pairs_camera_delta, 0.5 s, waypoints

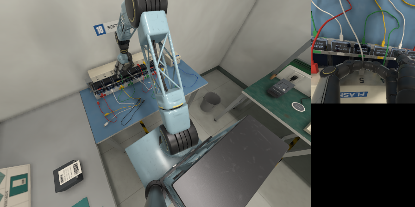R -256 -288 989, -9 60 80, -79 45 -43, 0, tips 0 -12 159, 30 95 176, 0 7 161, -30 95 177. Base. Camera 1631, 0 -53 -85

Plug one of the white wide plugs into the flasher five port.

position x=+1 y=+2 z=-2 rotation rx=+0.2 ry=-0.2 rz=-0.1 thumb thumb_x=+0 thumb_y=+15 thumb_z=-10 index index_x=+0 index_y=+0 index_z=+0 middle middle_x=+0 middle_y=-24 middle_z=-17 ring ring_x=+0 ring_y=+0 ring_z=+0 | base forward=+0 left=+0 turn_left=+0.0
